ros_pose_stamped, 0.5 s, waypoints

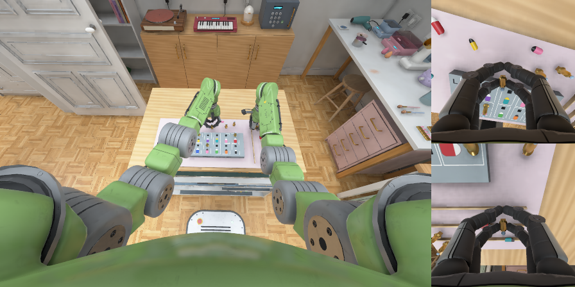R 613 -208 62, 0 0 -100, 100 2 0, 0, tips 18 -7 146, 18 7 146, -18 12 146, -18 -12 147. L 629 36 63, 0 0 -100, 22 -98 0, 0, tips 18 8 146, 18 -5 146, -18 -13 146, -18 12 146. Base. Camera 101 1 782, 48 1 -88, 2 -100 0
right_pose: {position: {x: 0.6129, y: -0.2075, z: 0.0624}, orientation: {x: -0.701, y: -0.713, z: 0.000, w: 0.000}}
right_gripper: {position: 0.0000}
right_thumb: {thumb_x: 0.0184, thumb_y: -0.0067, thumb_z: 0.1459}
right_index: {index_x: 0.0184, index_y: 0.0066, index_z: 0.1459}
right_middle: {middle_x: -0.0184, middle_y: 0.0119, middle_z: 0.1465}
right_ring: {ring_x: -0.0184, ring_y: -0.0121, ring_z: 0.1465}
left_pose: {position: {x: 0.6287, y: 0.0359, z: 0.0631}, orientation: {x: -0.994, y: -0.111, z: 0.001, w: 0.001}}
left_gripper: {position: 0.0000}
left_thumb: {thumb_x: 0.0184, thumb_y: 0.0077, thumb_z: 0.1462}
left_index: {index_x: 0.0184, index_y: -0.0053, index_z: 0.1461}
left_middle: {middle_x: -0.0184, middle_y: -0.0126, middle_z: 0.1462}
left_ring: {ring_x: -0.0184, ring_y: 0.0116, ring_z: 0.1461}
base: {forward: 0.0000, left: 0.0000, turn_left: 0.000}

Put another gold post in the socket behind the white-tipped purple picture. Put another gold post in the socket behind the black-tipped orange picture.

right_pose: {position: {x: 0.5960, y: -0.1887, z: 0.0853}, orientation: {x: -0.630, y: -0.777, z: -0.014, w: -0.004}}
right_gripper: {position: 0.0005}
right_thumb: {thumb_x: 0.0184, thumb_y: -0.0050, thumb_z: 0.1451}
right_index: {index_x: 0.0184, index_y: 0.0044, index_z: 0.1447}
right_middle: {middle_x: -0.0184, middle_y: 0.0065, middle_z: 0.1444}
right_ring: {ring_x: -0.0184, ring_y: -0.0068, ring_z: 0.1445}
left_pose: {position: {x: 0.6215, y: 0.0411, z: 0.0870}, orientation: {x: -0.969, y: -0.248, z: -0.005, w: -0.011}}
left_thumb: {thumb_x: 0.0184, thumb_y: 0.0050, thumb_z: 0.1451}
left_index: {index_x: 0.0184, index_y: -0.0014, index_z: 0.1442}
left_middle: {middle_x: -0.0184, middle_y: -0.0077, middle_z: 0.1444}
left_ring: {ring_x: -0.0184, ring_y: 0.0073, ring_z: 0.1443}
base: {forward: 0.0002, left: 0.0008, turn_left: 0.000}
